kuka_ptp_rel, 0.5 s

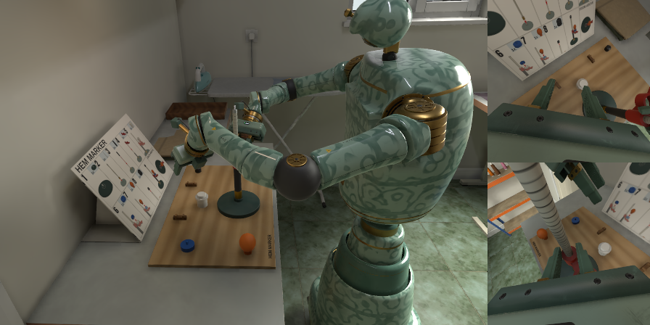R joints 70 39 -71 114 79 -53 -158, 494 -2 209, 34 73 -59, 91 -42 0, 27. L joints 88 32 -79 81 100 -67 -163, 640 90 216, 39 -46 -80, -76 -65 0, 52. Torso joints 328. Base. Camera 411 940 713, 6 -87 -49, -100 -5 -3

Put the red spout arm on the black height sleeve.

R: PTP_REL {A1 0.52, A2 0.70, A3 0.24, A4 0.74, A5 0.94, A6 -0.36, A7 0.10}
R: GRIP(42.4)
L: PTP_REL {A1 -0.25, A2 -0.03, A3 -0.14, A4 0.40, A5 -0.55, A6 0.29, A7 0.42}
